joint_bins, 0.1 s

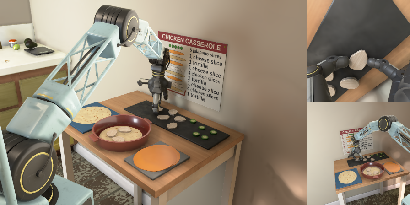R joints -2 55 7 65 -6 58 -12, 914 93 875, 2 2 -100, 93 36 2, 41, tips 0 -34 158, 30 124 157, 0 30 160, -30 124 158. Torso joints 458. Base. Camera -273 -534 1496, 80 44 -40, 49 -87 2

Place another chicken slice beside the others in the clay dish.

128 128 128 128 128 128 128 38 128 130 128 128 128 128 128 127 128 128 128 128 128 128 128 128
